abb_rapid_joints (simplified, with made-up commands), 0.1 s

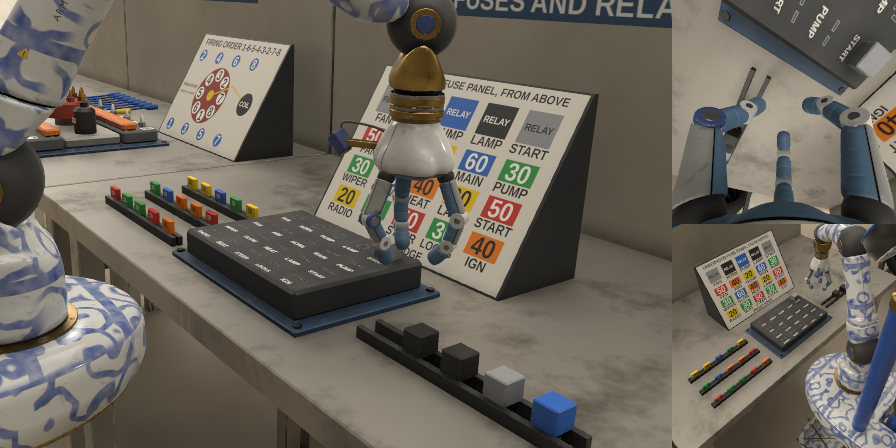R joints 24 22 -11 97 5 61 -36, 450 -244 981, 1 1 -100, 100 -1 1, 48, tips 0 -32 147, 28 16 146, -28 16 147. Torso joints 496. Base. Camera -113 -846 1258, 58 76 -29, 80 -60 3
MoveAbsJ [24.0,21.8,-10.8,97.2,5.4,61.2,-36.1], v10, fine, tool0;
g_MoveTo 48.0;
Set_thumb [0.0,-32.0,146.6];
Set_index [27.8,16.2,146.3];
Set_middle [-27.8,15.6,146.6];
Set_torso [495.5];
Set_base [0.0,0.0,0.0];

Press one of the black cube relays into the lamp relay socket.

MoveAbsJ [28.2,22.5,-12.1,96.5,5.4,61.4,-41.4], v300, fine, tool0;
g_MoveTo 48.1;
Set_thumb [0.0,-31.6,146.8];
Set_index [27.9,16.4,146.3];
Set_middle [-27.7,15.5,146.7];
